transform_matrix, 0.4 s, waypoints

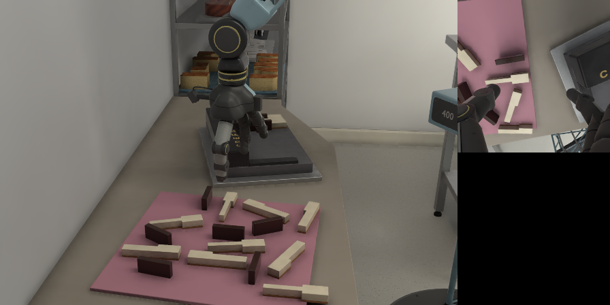R 650 -193 107, -3 -3 -100, -70 -71 4, 116, tips 0 -71 176, 30 124 157, 0 69 178, -30 124 157. Base. Camera 1117 880 610, -36 -85 -39, -92 39 0
matrix: 0.715 -0.698 -0.027 0.650 -0.699 -0.714 -0.034 -0.193 0.004 0.043 -0.999 0.107; gripper: 0.116; thumb: 0.000 -0.071 0.176; index: 0.030 0.124 0.157; middle: 0.000 0.069 0.178; ring: -0.030 0.124 0.157
base: 0.000 0.000 0.000

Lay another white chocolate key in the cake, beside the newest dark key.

matrix: 0.826 -0.563 -0.012 0.686 -0.563 -0.826 -0.025 -0.144 0.004 0.028 -1.000 0.076; gripper: 0.117
